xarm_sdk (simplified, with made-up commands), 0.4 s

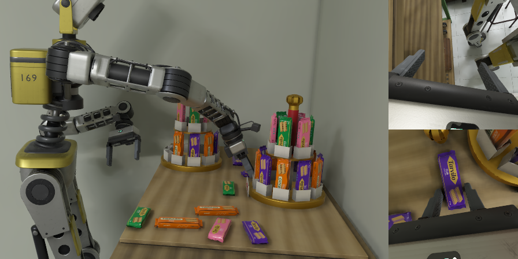R 631 -117 879, 48 -12 -87, -24 -97 0, 46. L 212 113 858, -5 -62 -78, -82 47 -32, 110. Base. Camera 180 -1387 1292, 19 96 -20, 98 -19 4
right.set_servo_cartesian([631.3, -117.0, 878.6, 179.9, -29.9, -14.1])
right.set_gripper_position(352)
left.set_servo_cartesian([211.8, 112.8, 858.1, -157.5, -32.3, -132.2])
left.set_gripper_position(850)
base.move(0.0, 0.0, 0.0)

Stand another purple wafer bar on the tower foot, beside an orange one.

right.set_servo_cartesian([630.8, -117.3, 879.3, 180.0, -29.9, -14.1])
right.set_gripper_position(329)
left.set_servo_cartesian([211.8, 112.7, 858.1, -157.5, -32.3, -132.2])
